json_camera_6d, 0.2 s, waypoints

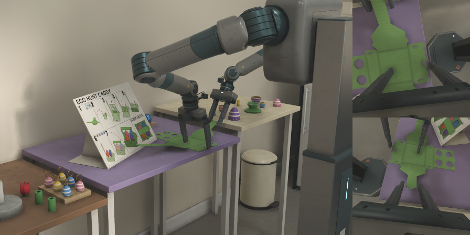R 183 28 2228, -35 93 -13, -73 -18 66, 50. L 93 112 2068, 16 91 37, 72 15 -68, 128. Base. Camera 661, 0 -97 -26
{"right": {"position": [0.183, 0.028, 2.228], "rotation": [-0.590, -0.325, -0.739, -0.729, -0.180, 0.660], "gripper": 0.050}, "left": {"position": [0.093, 0.112, 2.068], "rotation": [0.674, -0.379, 0.634, 0.721, 0.149, -0.677], "gripper": 0.128}, "base": [0.000, 0.000, 0.000]}

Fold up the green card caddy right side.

{"right": {"position": [0.183, 0.028, 2.228], "rotation": [-0.590, -0.326, -0.739, -0.729, -0.178, 0.661], "gripper": 0.046}, "left": {"position": [0.094, 0.113, 2.068], "rotation": [0.674, -0.380, 0.633, 0.719, 0.142, -0.680], "gripper": 0.128}, "base": [0.000, 0.000, 0.000]}
